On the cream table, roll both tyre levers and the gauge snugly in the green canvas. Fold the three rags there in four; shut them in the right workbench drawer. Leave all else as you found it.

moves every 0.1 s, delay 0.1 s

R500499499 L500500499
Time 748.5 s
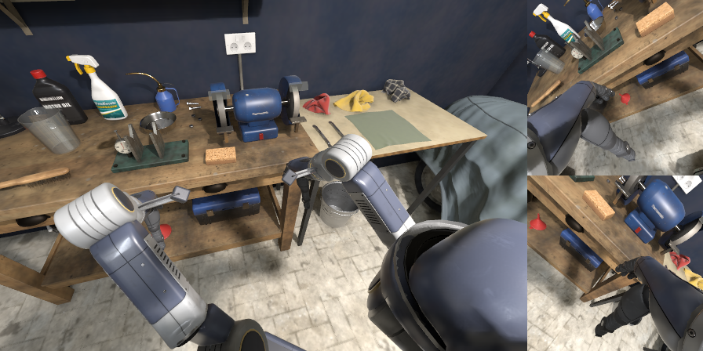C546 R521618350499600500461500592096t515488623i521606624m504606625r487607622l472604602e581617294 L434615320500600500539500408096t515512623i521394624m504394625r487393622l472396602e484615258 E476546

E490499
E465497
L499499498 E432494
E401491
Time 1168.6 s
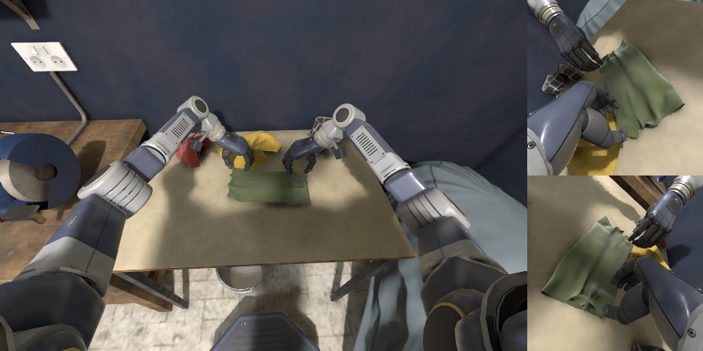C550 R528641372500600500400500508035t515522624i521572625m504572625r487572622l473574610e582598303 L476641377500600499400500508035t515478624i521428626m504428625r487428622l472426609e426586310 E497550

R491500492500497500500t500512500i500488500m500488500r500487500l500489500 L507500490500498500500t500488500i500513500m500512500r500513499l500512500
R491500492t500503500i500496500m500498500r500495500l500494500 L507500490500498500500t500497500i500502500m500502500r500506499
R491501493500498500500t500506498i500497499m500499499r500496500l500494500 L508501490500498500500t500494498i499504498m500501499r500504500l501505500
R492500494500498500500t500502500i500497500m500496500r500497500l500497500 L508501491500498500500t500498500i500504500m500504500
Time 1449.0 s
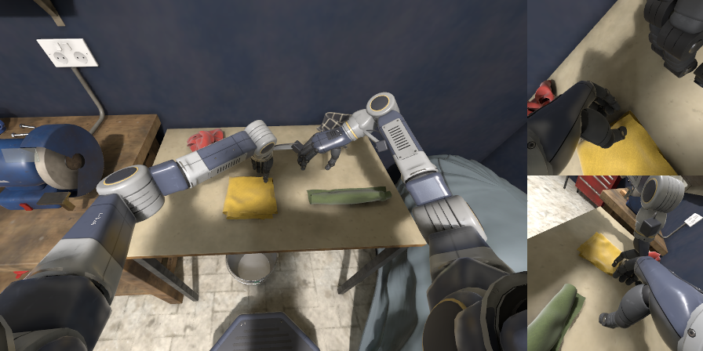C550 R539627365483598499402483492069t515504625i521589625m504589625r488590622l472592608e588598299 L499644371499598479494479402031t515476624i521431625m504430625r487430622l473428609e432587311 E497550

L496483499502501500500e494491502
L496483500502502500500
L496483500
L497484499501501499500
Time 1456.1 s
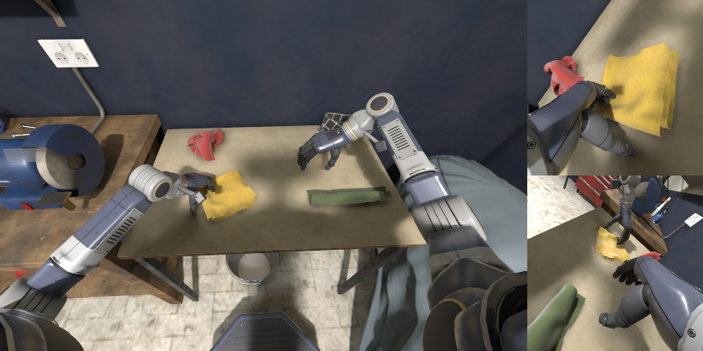C550 R539627365483598499402483492069t515504625i521589625m504589625r488590622l472592608e587598299 L447649349496600491462490408090t515506625i521401626m504401625r487401621l473404606e391609269 E497550

L494502494492496503500
L489504487495493501500
L486504483496491501500
L486503483496491501500m499503502
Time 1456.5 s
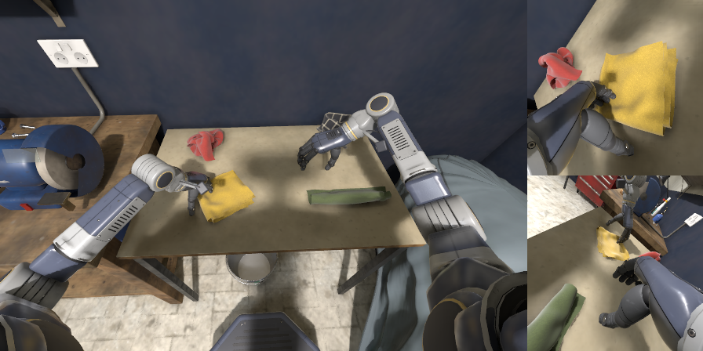C550 R539627365483598499402483492069t515504625i521589625m504589625r488590622l472592608e587598299 L443648345495599485471484405090t515506625i521400625m504401625r487401621l473404606e390609268 E497550

L486503484496492501500
L486503484496492501500
L486503484496491501500
L487503484496491501500
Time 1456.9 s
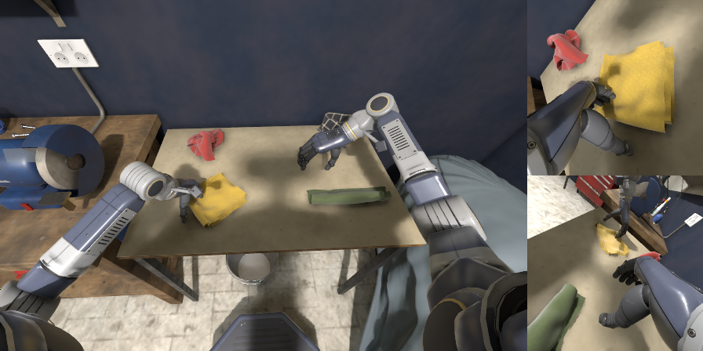C550 R539627365483598499402483492069t515504625i521589625m504589625r488590622l472592608e587598299 L439647340497599483482483403090t515506625i521400626m504401625r487401621l473404606e389611261 E497550

L487503484496492501500
L486503484496492500500
L486503485496491500500
L487503485496491501500
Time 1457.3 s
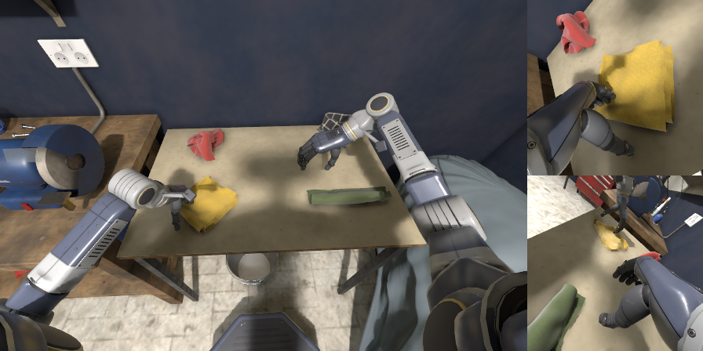C550 R539627365483598499402483492069t515504625i521589625m504589625r488590622l472592608e587598299 L432647333499598480497480402090t515506625i521401626m504402626r487401621l473404606e389613255 E497550

L487503485496492500500
L486502485497492500500m499501500
L486502485497491500500
L487502485496491500500m499500500
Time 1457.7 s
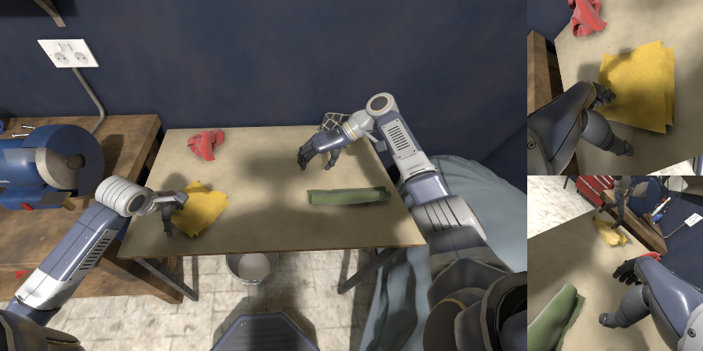C550 R539627365483598499402483492069t515504625i521589625m504589625r488590622l472592608e587598299 L428647328501598479508479403089t515506625i521401626m504402626r487401621l473404606e389614248 E497550

L487502485497492500500
L486502485497492500500
L486502486497491500500m499500501
L487502486497491499500m499499501
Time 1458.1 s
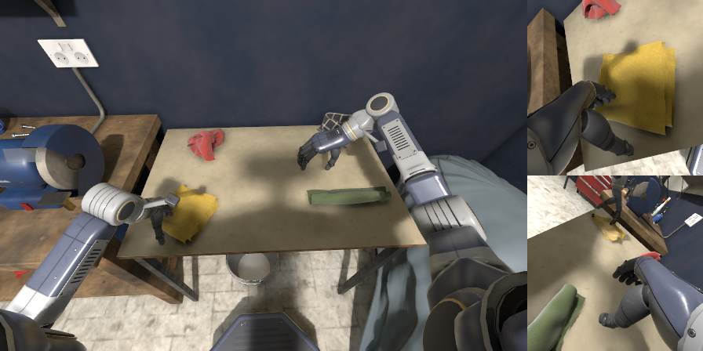C550 R539627365483598499402483492069t515504625i521589625m504589625r488590622l472592608e587598299 L421647322505597477522477405090t515506625i521401626m504402625r487401621l473404606e390616242 E497550

L486502486497492499500
L486502486497492500500m499499500
L486502486497492500500
L487502488497492499500
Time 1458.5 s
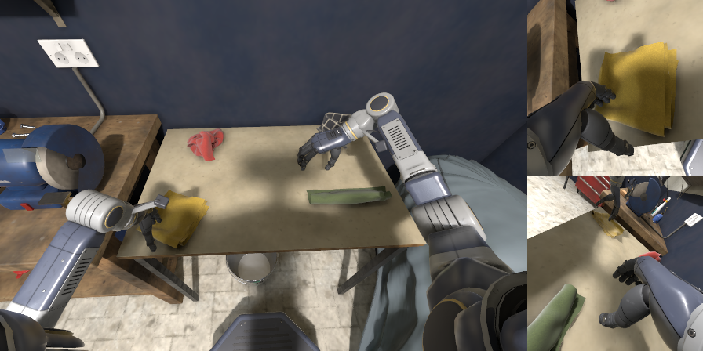C550 R539627365483598499402483492069t515504625i521589625m504589625r488590622l472592608e587598299 L416646317508597477534475409090t515506625i521401626m504401625r487401621l473404606e391616236 E497550

L492502492
hold
hold
hold
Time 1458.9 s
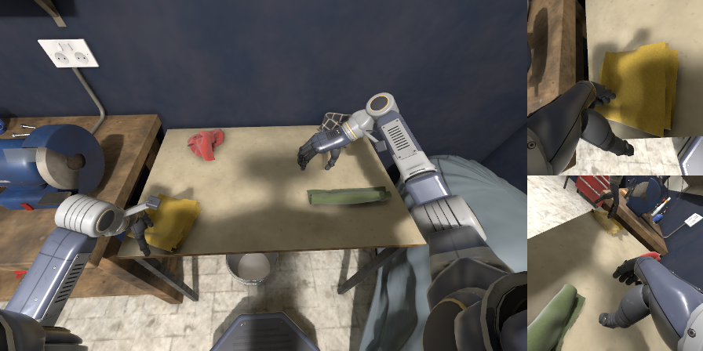C550 R539627365483598499402483492069t515504625i521589625m504589625r488590622l472592608e587598299 L414646315510597476538474411090t515506625i521401626m504401625r487401621l473404606e392617234 E497550

L501502497498497500500
L502501494499493499500m500499501
L503502492499491499500
L503502492499490499500
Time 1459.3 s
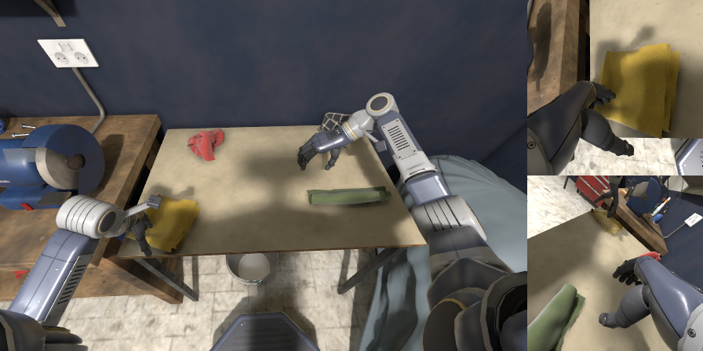C550 R539627365483598499402483492069t515504625i521589625m504589625r488590622l472592608e588598299 L414646313513597478547474416091t515506625i521401626m504399626r487401621l473404606e394618234 E497550

L503502493498489499500m499501500
L502502494498489500500
L502503494498489500500
L503502494499489499500
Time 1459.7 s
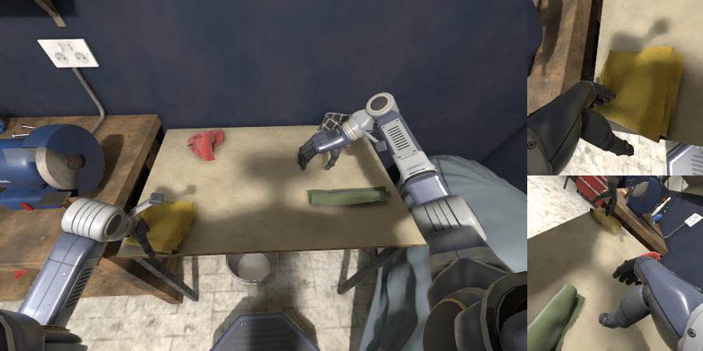C550 R539627365483598499402483492069t515504625i521589625m504589625r488590622l472592608e588598299 L415646311516597480561474425091t515506625i521401626m504400625r487401621l473404606e397621234 E497550

L503502494499493499500
Lm500501501
hold
L500502499498500499500m500502501
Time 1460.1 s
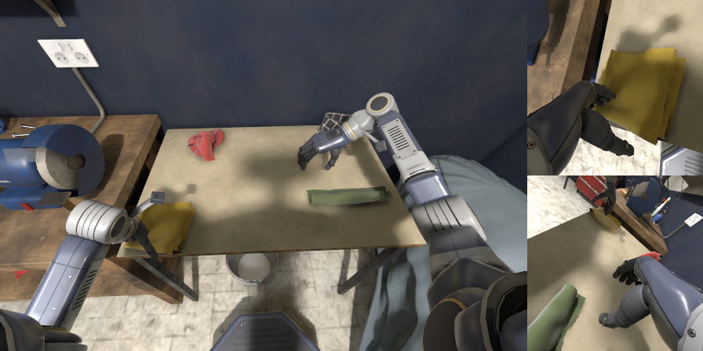C550 R539627365483598499402483492069t515504625i521589625m504589625r488590622l472592608e588598299 L416646311517597481564474428091t515506625i521401626m504400625r487401621l473404606e398622234 E497550

hold
L500500499500500500500r500502500l499500500
L500495499t500491500i500509500m500509500r500510500l500505502
L501489498499501499500t500489500i500511500m500511500r500513500l500505502
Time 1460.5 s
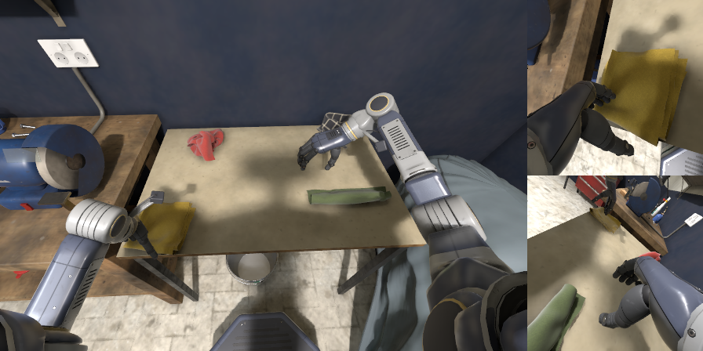C550 R539627365483598499402483492069t515504625i521589625m504589625r488590622l472592608e588598299 L416645311517597481565475428086t515504625i521403626m504403626r487404621l473406607e398622234 E497550

L502483498t500490500i500510500m500511500r500511500l500506502
L501481499t500501500i500499500m500500499r500503500l499501500
L504481506501504501500t500494500i500503500m500502499r500503500l499503500
L510482517504509503500t500497500m500504500r500501500l499499499
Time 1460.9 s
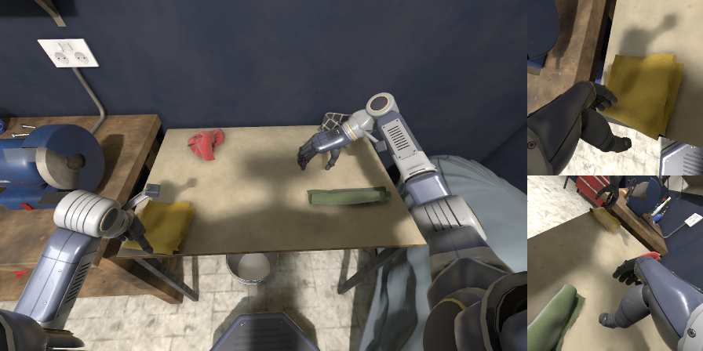C550 R539627365483598499402483492069t515504625i521589625m504589625r488590622l472592608e588598299 L417638312517597480563474426071t515496625i521410626m504410625r487414621l473415610e395620240 E497550

L514483524507513504500t500498499i500503499l499498499
L516484526508514504500t500501500i500499500m500500501e489488524
L515483526508514504500t500492500i500504500m500502500
L515483525508513504500t500499500i500501500m500501500
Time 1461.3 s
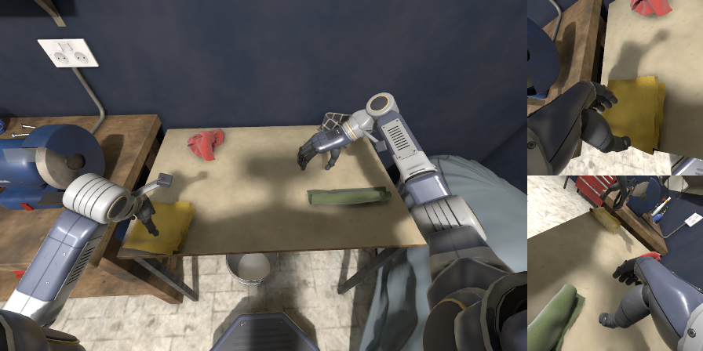C550 R539627365483598499402483492069t515504625i521589625m504589625r488590622l472592608e588598299 L423630323507599488548486413064t515492625i521413626m504414626r487415621l473416611e390615251 E497550

L515484525508513504500t500492500i500505500m500503499
L515484525508514504500t500502500i501500500m500500499
L514489529508512504500
L513497533507508502500i500499500e500492521
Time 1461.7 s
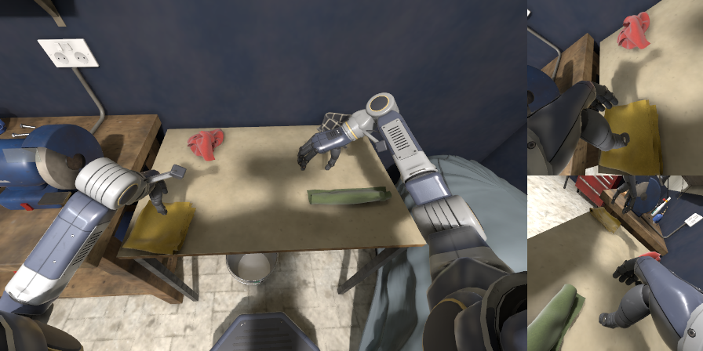C550 R539627365483598499402483492069t515504625i521589625m504589625r488590622l472592608e588598299 L429624336500600499530499405058t515489625i521416625m504416625r487415621l473416611e389611261 E497550

L512502536506506501500m500500501
L511503536506505501500
L512504536506505501500
L512504536507506501500
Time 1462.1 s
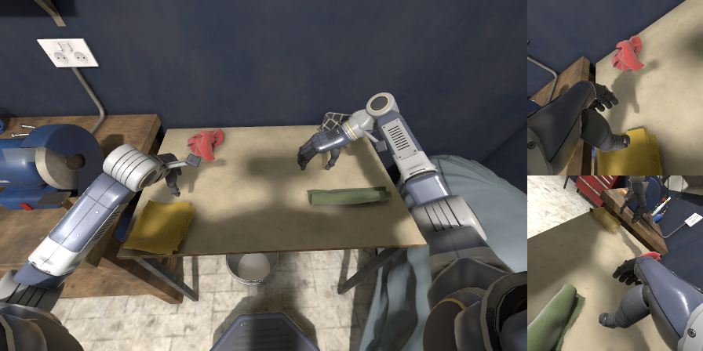C550 R539627365483598499402483492069t515504625i521589625m504589625r488590622l472592608e588598299 L435626354498600508520508402060t515491625i521416625m504416626r487415621l473416611e391608270 E497550

L512504537507506501500e506494518
L511504537506505501500e506493519
L511504536506505500500e508494519
R500500499 L511503536507505500500
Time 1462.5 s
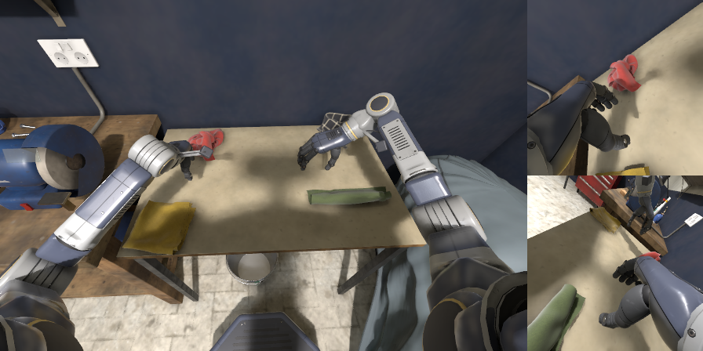C550 R539627365483598499402483492069t515504625i521589625m504589625r488590622l472592608e588598299 L441627371498599517512517402060t515491625i521416625m504416626r487415621l473416611e394605278 E497550

L511503537507505501500
L511504536506506501500
L508503526505504501500
L503501511
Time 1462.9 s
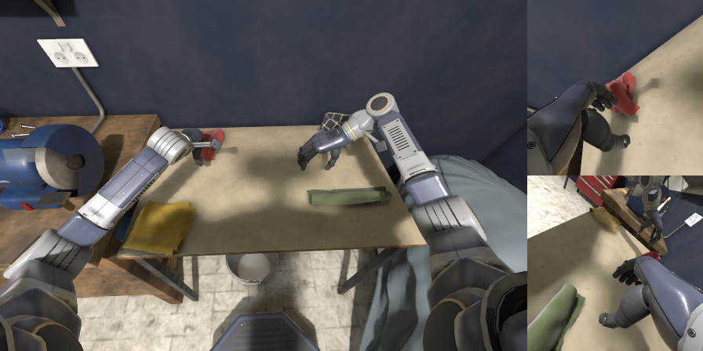C550 R539627365483598499402483492069t515504625i521589625m504589625r488590622l472592608e588598299 L445629384498597524505524403060t515491625i521416625m504416626r487415621l473416611e399604285 E497550

hold
hold
hold
L500500499
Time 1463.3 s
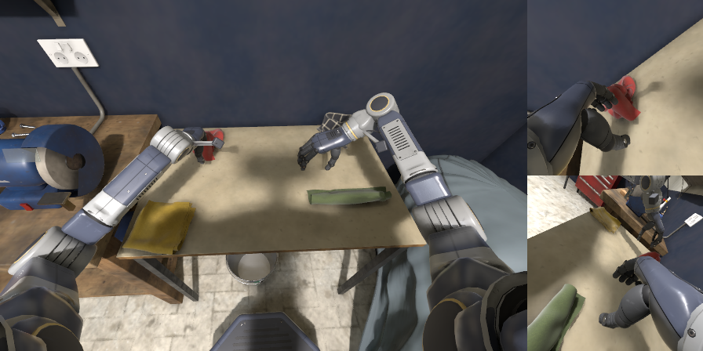C550 R539627365483598499402483492069t515504625i521589625m504589625r488590622l472592608e588598299 L445629385498597525505525403060t515491625i521416625m504416626r487415621l473416611e399604286 E497550

hold
L501500499
L501500499
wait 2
R492499499500504501500t500504500i500495500m500495500r500496500l500493501 L490494494e492496495
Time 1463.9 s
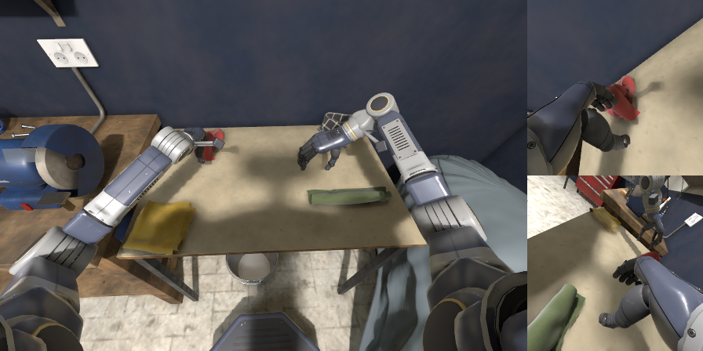C550 R539627365483598499402483492069t515504625i521589625m504589625r488590622l472592608e588598299 L445629385498597525505525403060t515491625i521416625m504416626r487415621l473416611e399604286 E497550

R483499499500508503500t500510500r500490500 L479489489499501499500
R480500498500510503500m500495500l500494500 L474487486
R480500498500510503500t500504500i500495500m500495500r500495500l500496500 L475487486499500500500
R481499499501510503500t500502500i500495500m500495500r500498500 L476487487498500500500
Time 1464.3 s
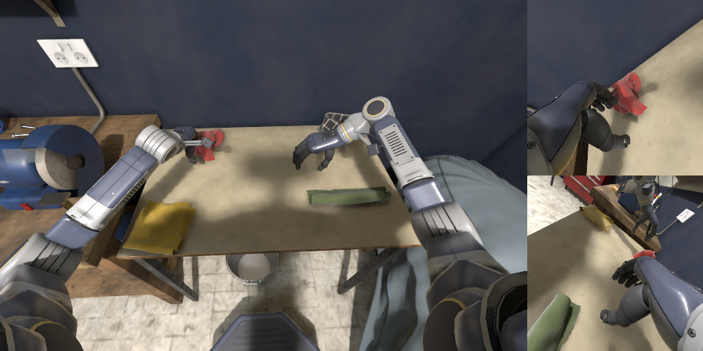C550 R531627365479598501402479505055t515513625i521583625m504583625r488581622l472583609e587603296 L435624380499597524504524403060t515491625i521416625m504416626r487415621l473416611e393603280 E497550

R481500499501510503500i500499500m500499500 L477487487
R481500499500509503500t500509499i500497500m500498500 L476487487499500500500e487493488
R479500499500510503500t500502500 L476488487498500500500e487492488
R472501502502512504500t501508499i500493500m500496500 L479490488e490494490
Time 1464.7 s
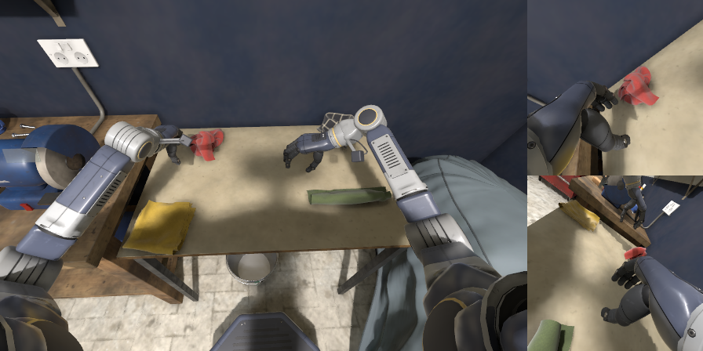C550 R522627365475597505405474520046t515518624i521579626m504580625r488580622l472582609e585608293 L425619375499598521504521402060t515491625i521416625m504416626r487415621l473416611e387600274 E497550

R465503504503514506500t500496500i500500499m500499500 L483492490499500500500
R461503505503515506500i500502500e487515493 L484494490499500500500
R460503505503516506500e487513494 L484494490499500500500
R460503505504516506500m500501500 L484493490499500500500
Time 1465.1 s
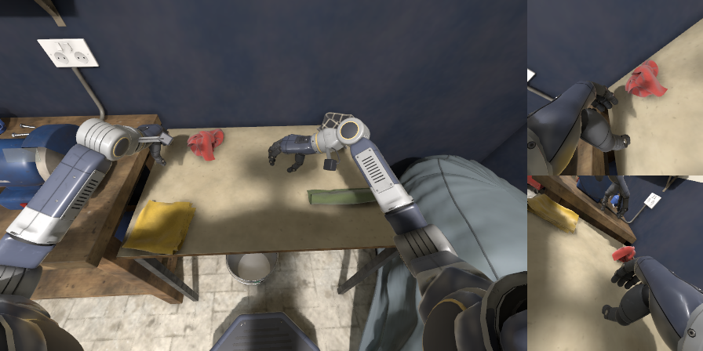C550 R506628368469594515415466539049t515515624i521579625m504579625r488580622l472582609e580615290 L417616370499598520504520402060t515491625i521416625m504416626r487415621l473416611e384599269 E497550

R460503505504515507500 L484493490498500500500
R461503505504515507500 L484494490
R461503506504516506500 L485494490499500500500
R463505507504515505500 L491496493
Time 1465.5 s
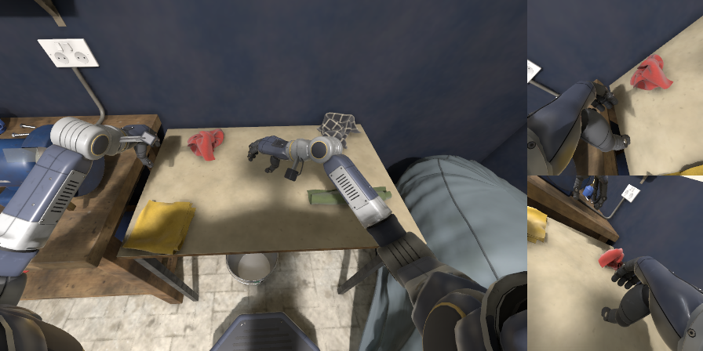C550 R491629372465590525427457553050t515515624i521580626m504579625r488580622l472582609e571621288 L411614367499598518504518402060t515491625i521416625m504416626r487415621l473416611e382598265 E497550

R465506509504514504500 L497498497
R467508511504513503500
R467508511504513503500
R467508510504514503500
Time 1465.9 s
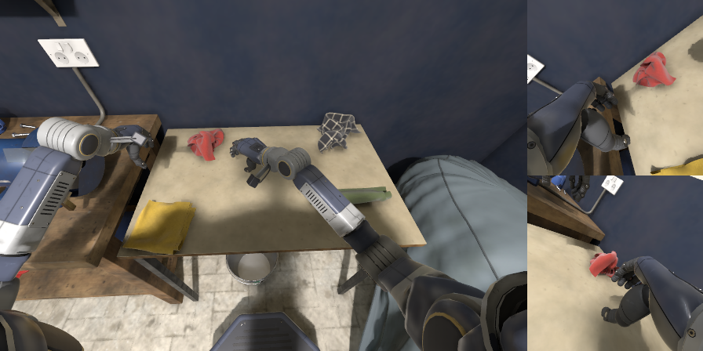C550 R473632377467586538444449566050t515514624i521580626m504579625r488580622l472582609e559623288 L409613366499598517504517402060t515491625i521416625m504416626r487415621l473416611e382598265 E497550

R467508510505514503500
R467508510505514502500 L501499499
R469508509504513502500
R481504505503508502500
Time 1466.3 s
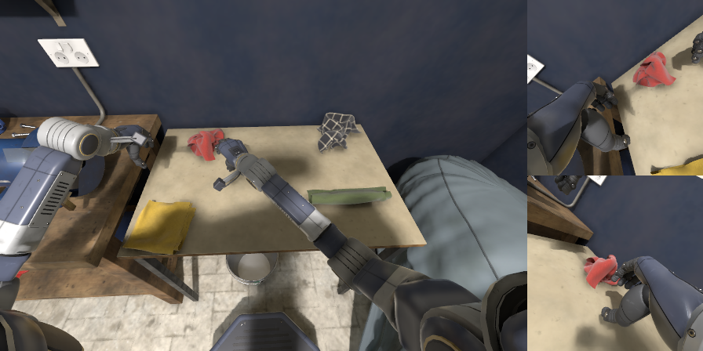C550 R461636382471583548458444571050t515514624i521580626m504579625r488580622l472582609e542625287 L409613366499598517504517402060t515491625i521416625m504416626r487415621l473416611e382598265 E497550

R495501502
hold
hold
hold
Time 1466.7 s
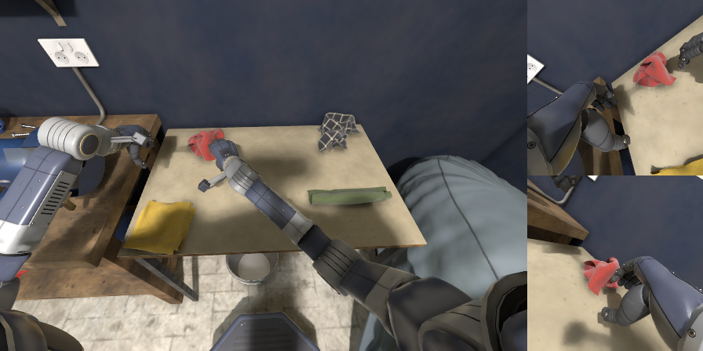C550 R457636383473582551462442572050t515514624i521580626m504579625r488580622l472582609e539625287 L410613366499598517504517402060t515491625i521416625m504416626r487415621l473416611e382598265 E497550

hold
hold
R503499499
hold
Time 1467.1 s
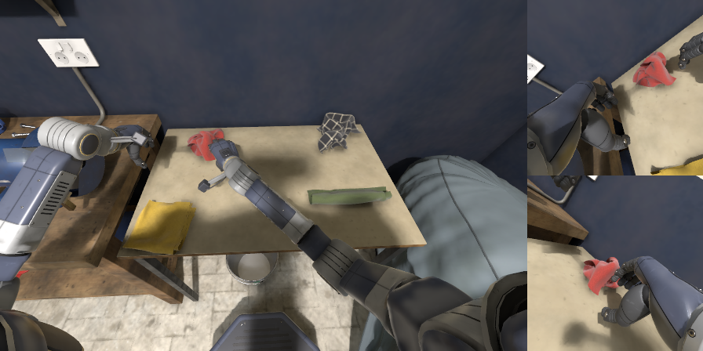C550 R458636383473582551462442572050t515514624i521580626m504579625r488580622l472582609e540625287 L409613366499598517504518402060t515491625i521416625m504416626r487415621l473416611e382598265 E497550

hold
hold
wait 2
Re500502505 L501498499e498499503
Re500506506 Le497501504
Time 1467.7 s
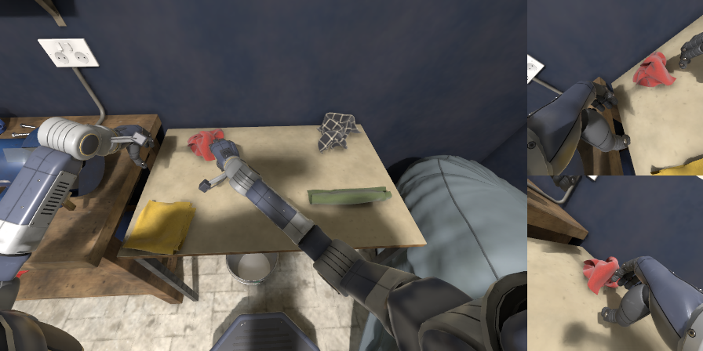C550 R458636383473582551462442572050t515514624i521580626m504579625r488580622l472582609e540625287 L409613366499598517504518402060t515491625i521416625m504416626r487415621l473416611e381598265 E497550

R501498500e499509506 Le497504505
Re499510506 Le497505506
Re499512507 Le497507507
Re499514507 Le497507507
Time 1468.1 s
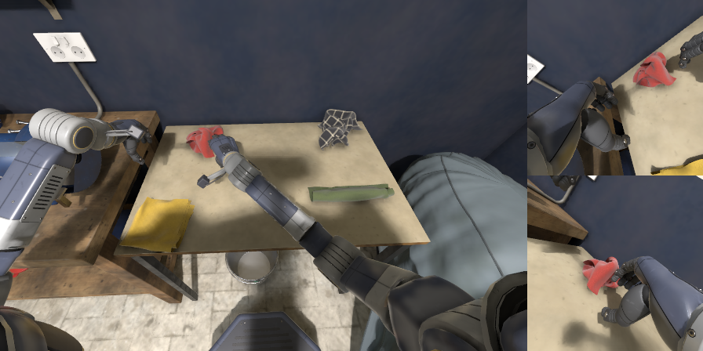C550 R458630383473582551462442572050t515514624i521580626m504579625r488580622l472582609e540624289 L409607366499598517504517402060t515491625i521416625m504416626r487415621l473416611e380595267 E497550

R501498499500500500500e499514508 Le497507508
Re498514508 Le497507508
Re498514508 Le498508508
Re498513508 Le498508507
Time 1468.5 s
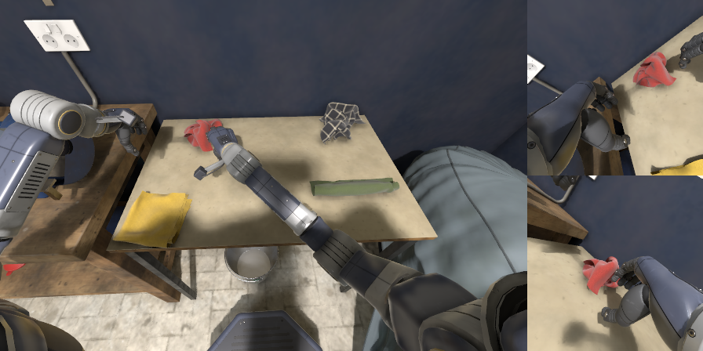C550 R458621383473582551462443572050t515514624i521580626m504579625r488580622l472582609e540622292 L409598366499598517504517402060t515491625i521416625m504416626r487415621l473416611e379589269 E497550

R501499499e498512508 Le498506506
Re498510507 L501499499e499506506
R501500499e498508505 Le500505505
Re499506504 L501500499e500504504
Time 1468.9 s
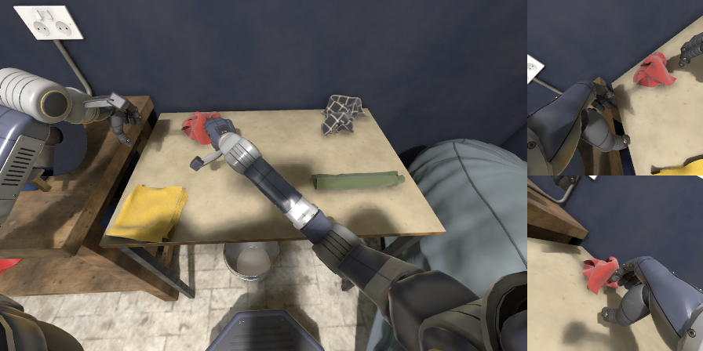C550 R458614383473582551462443572050t515514624i521580626m504579625r488580622l472582609e539619295 L409591366499598518504518402060t515491625i521416625m504416626r487415621l473416611e378584272 E497550

hold
hold
hold
hold
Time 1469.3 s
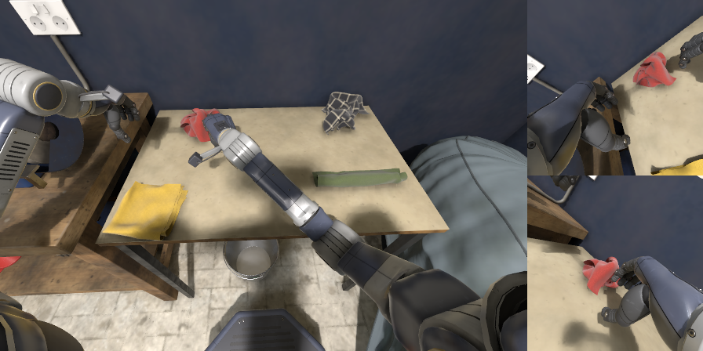C550 R458612383473582551462442572050t515514624i521580626m504579625r488580622l472582609e539618296 L409589366499598517504517402060t515491625i521416625m504416626r487415621l473416611e378583272 E497550

hold
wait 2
Re491505495
Re483509489
Re481508487
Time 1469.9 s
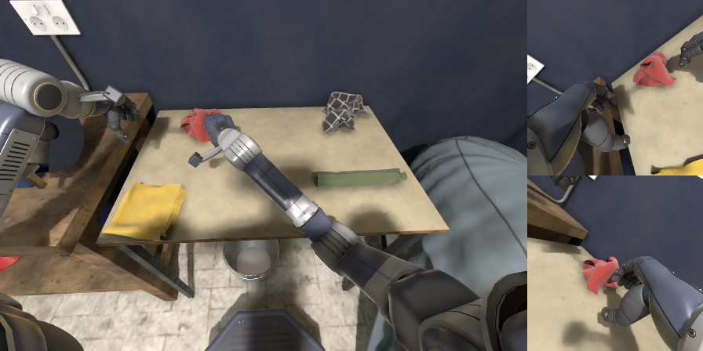C550 R458611383473582551462443572050t515514624i521580626m504579625r488580622l472582609e535620293 L409588366500598518504518402060t515491625i521416625m504416626r487415621l473416611e378582272 E497550

R500499498e482505487
Re483504487
R501499499e483502488
Re482502488
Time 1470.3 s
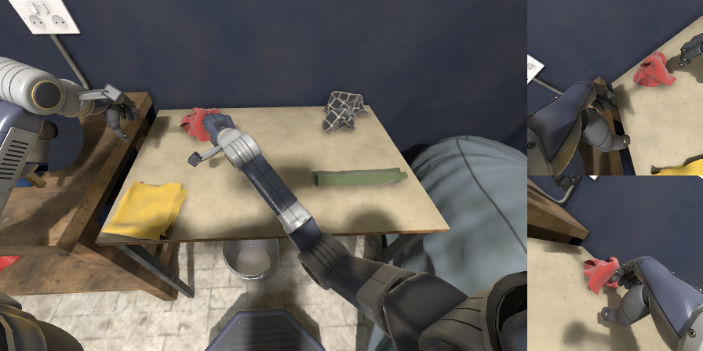C550 R458611383473582551462442572050t515514624i521580626m504579625r488580622l472582609e528622287 L409588366499598518504518402060t515491625i521416625m504416626r487415621l473416611e378582272 E497550

Re482501488
Re482500489
R500500502501497501500e489499494
R500502509503492503500e502499504
